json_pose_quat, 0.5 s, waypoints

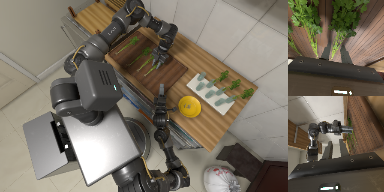R 420 93 119, 56 83 0, 0 0 -100, 22. L 508 292 21, -35 -10 -93, 26 -97 0, 31. Base. Camera 138 -173 919, 18 31 -93, 87 -50 0
{"right": {"position": [0.420, 0.093, 0.119], "rotation": [0.676, -0.677, 0.204, -0.208], "gripper": 0.022}, "left": {"position": [0.508, 0.292, 0.021], "rotation": [0.025, 0.974, 0.130, -0.184], "gripper": 0.031}, "base": [0.000, 0.000, 0.000]}

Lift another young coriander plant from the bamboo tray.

{"right": {"position": [0.420, 0.093, 0.120], "rotation": [0.676, -0.677, 0.203, -0.209]}, "left": {"position": [0.509, 0.292, 0.022], "rotation": [0.024, 0.975, 0.126, -0.182], "gripper": 0.027}}
